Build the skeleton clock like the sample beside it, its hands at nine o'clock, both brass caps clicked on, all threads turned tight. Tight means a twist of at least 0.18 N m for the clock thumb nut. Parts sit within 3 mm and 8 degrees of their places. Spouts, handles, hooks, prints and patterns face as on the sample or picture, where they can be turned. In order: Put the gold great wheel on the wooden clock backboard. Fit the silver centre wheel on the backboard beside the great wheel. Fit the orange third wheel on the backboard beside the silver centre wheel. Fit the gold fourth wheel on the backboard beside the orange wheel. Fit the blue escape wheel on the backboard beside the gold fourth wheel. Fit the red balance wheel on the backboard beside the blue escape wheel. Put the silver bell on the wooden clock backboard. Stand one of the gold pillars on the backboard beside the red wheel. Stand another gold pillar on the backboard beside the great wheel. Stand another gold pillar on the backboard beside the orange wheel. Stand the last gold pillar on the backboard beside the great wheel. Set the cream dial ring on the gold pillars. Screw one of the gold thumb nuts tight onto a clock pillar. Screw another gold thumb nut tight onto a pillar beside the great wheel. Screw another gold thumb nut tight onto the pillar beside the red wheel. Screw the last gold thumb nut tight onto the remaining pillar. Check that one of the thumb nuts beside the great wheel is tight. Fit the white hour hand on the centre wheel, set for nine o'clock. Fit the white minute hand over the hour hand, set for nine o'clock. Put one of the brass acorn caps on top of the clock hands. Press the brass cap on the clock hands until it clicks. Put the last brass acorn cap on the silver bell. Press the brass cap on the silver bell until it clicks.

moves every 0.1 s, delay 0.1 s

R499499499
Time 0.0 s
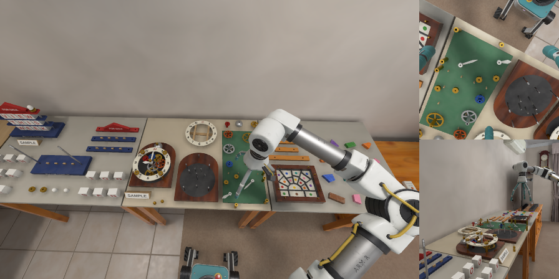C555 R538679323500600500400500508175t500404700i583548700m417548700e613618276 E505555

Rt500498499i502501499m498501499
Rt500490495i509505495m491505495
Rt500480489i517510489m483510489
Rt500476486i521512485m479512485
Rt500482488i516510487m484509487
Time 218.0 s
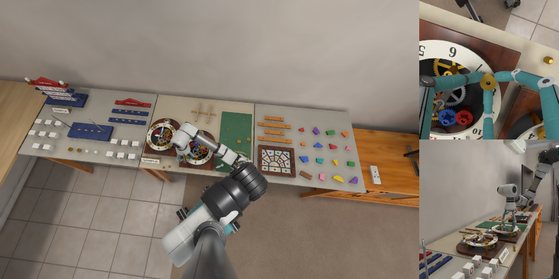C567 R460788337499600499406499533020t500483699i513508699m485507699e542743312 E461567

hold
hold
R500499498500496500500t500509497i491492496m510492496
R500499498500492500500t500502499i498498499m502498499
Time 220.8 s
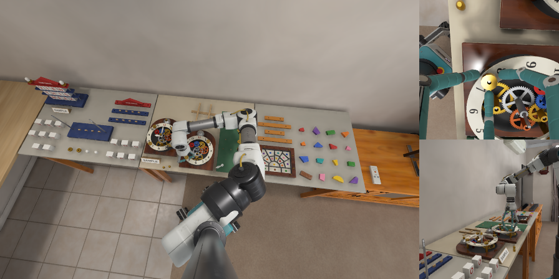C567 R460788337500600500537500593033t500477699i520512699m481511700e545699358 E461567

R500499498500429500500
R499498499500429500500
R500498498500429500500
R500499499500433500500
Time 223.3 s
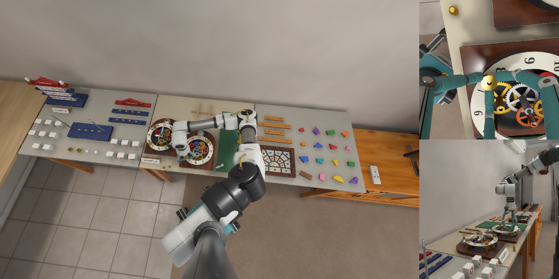C567 R460788337500600500580500560020t500484699i514508699m486509699e546703356 E461567

R501499498501567500500t500509497m512490495
R501499498501567500500
R500499498501567500500t500511497i485495495m513489495
R500499498500567500500t500512496i483494494m515488494
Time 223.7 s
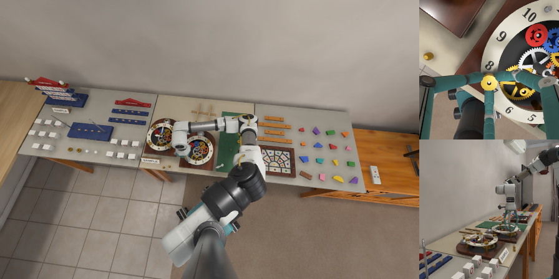C567 R460788337500600500598500481020t500484699i514508699m486508699e547708352 E461567

R500499498500566500500t500513496m516488494
R500499498500566500500
R499499498500566500500i483494494
R499499498500567500500
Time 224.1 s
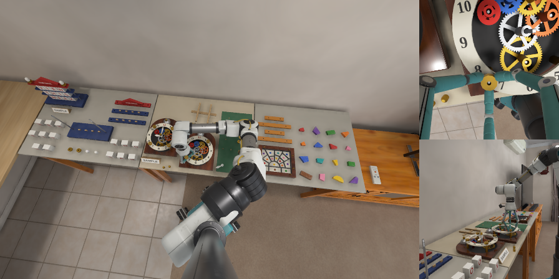C567 R460788337500600500552500415019t500484699i514508699m485508699e548714348 E461567

R499499497501567500500
R499499498501567500500
R499499498501567500500
R499499498500567500500
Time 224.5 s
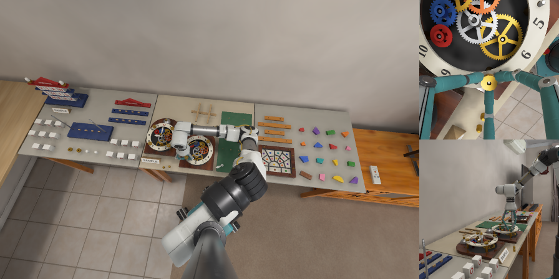C567 R460788337500600500472500404019t500484699i514508699m486508699e548721342 E461567

R499499498500567500500
R499499498500566500500
R499499498501566500500
R499499499501565500500
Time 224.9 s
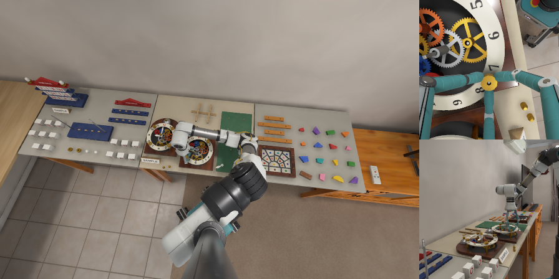C567 R460788337500600500415500447019t500484699i514508699m485508699e548727336 E461567

R499499499501560500500e495523470
R497499499501554500500e486537448
R498499499501545500500e477544430
R500499499500529500500e480533443
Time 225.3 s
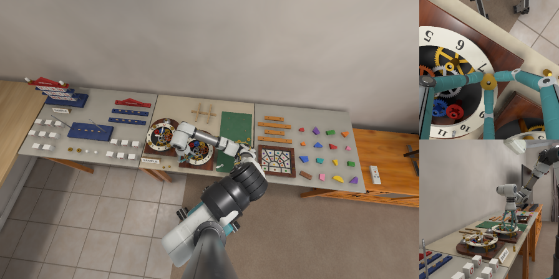C567 R459788337500600500403500523019t500483699i513507699m485507699e543741317 E461567

Ri483496494
hold
Ri485495495
Rt500509497i489497496m512492495
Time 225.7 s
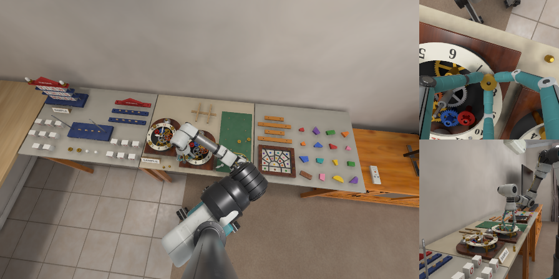C567 R460788337500600500406500534019t500484699i513508699m485508700e541744310 E461567

Rt500506498i492498498m509494497
R500499500500497500500t500501499i498499499m502499499
R500499499500492500500t500499500i501500500m499500500
R500499499500484500500t500499500i501501500m499501500
R499499499501473500500t500499500i501501500m498501500e512485527
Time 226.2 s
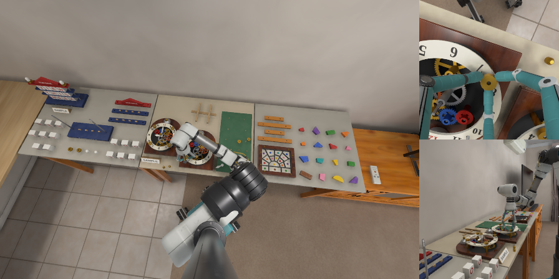C567 R460788337500600500403500525023t500482699i515509699m483508700e542744312 E461567

R499499499500456500500t500498500i502501500m498501500e519471549
R499499500500441500500t500496500i503502500m497502500e521458564
R500499500499433500500e518451565
R501499499499431500500i502501500e512455554
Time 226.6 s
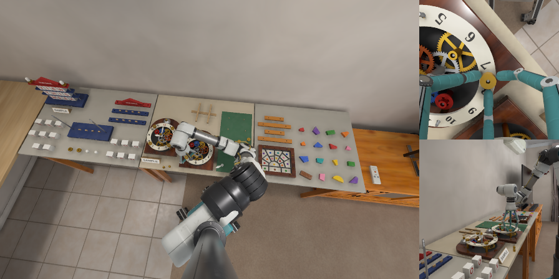C567 R460788337500600501408501461030t500478699i517511699m480510700e547731331 E461567

R501499498499431500500i502500500
R501499497499430500500i502500500m500501500
R500499498499430500500
R500499498500430500500
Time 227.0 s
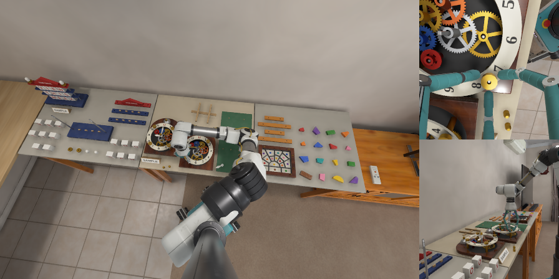C567 R460788337500600500470500405032t500477699i519511699m480511700e548720343 E461567

R500499499500430500500
R500499498500430500500
R500499499500430500500
R500499499500430500500
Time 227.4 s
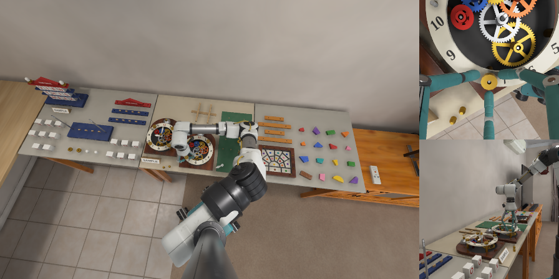C567 R460788337500600500554500416033t500477699i520511699m480511700e548713349 E461567

R500498499500430500500
R500498499500430500500e500486509
R500498498500430500500
R499499498500430500500
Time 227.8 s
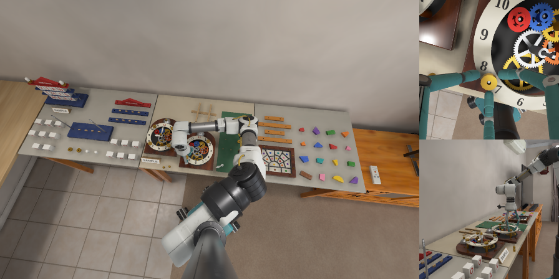C567 R460788337500600500597500476033t500477699i520511699m480511700e547709352 E461567

R500499499500430499500
R500499499500430499500
R500499499500430500500
R500499499499430500500
